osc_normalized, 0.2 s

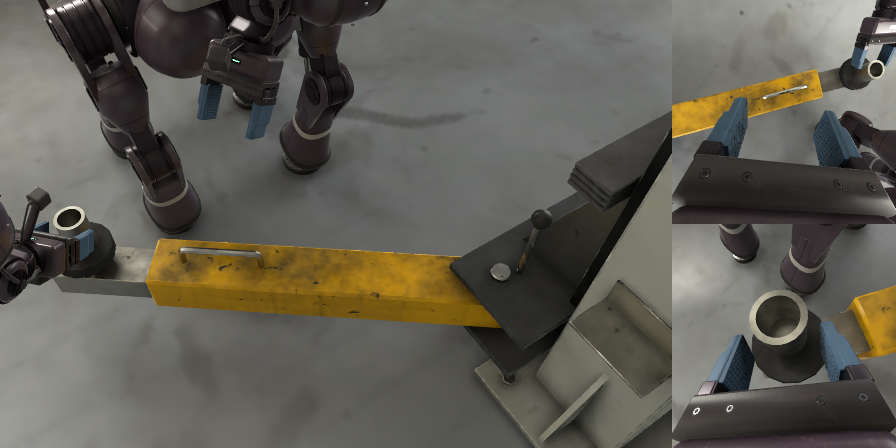R 289 -380 260, -58 58 -57, 70 71 0, 72. L 418 -97 491, 28 -50 -82, -87 -50 1, 72. Camera 1057 -326 1109, -51 33 -79, 54 84 0

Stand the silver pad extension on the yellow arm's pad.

[0.100, -0.112, 0.190, 0.000, 0.000, 0.000, -0.54, 0.000, 0.000, 0.000, 0.000, 0.000, 0.000, -0.54]
